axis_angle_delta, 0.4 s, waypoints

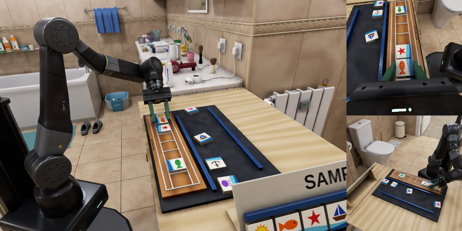R 389 266 46, 32 -60 -73, -88 -48 0, 47. Base. Camera 663 -418 430, -28 85 -45, 96 28 -6

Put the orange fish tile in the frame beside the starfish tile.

position: 0.0 0.0 -0.6; rotation: -0.15 -0.97 0.19 0.1; gripper: 5.7
base: 0.0 0.0 0.0
